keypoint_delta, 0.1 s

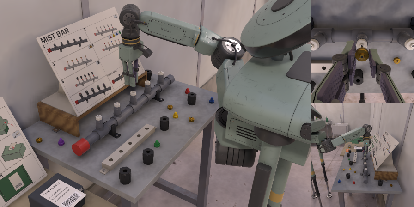R -85 642 1202, 0 100 0, 55 0 84, 20. Base. Camera 798, 0 53 85, 100 0 0

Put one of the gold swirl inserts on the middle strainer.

R501504500504499508494499492 B500500500
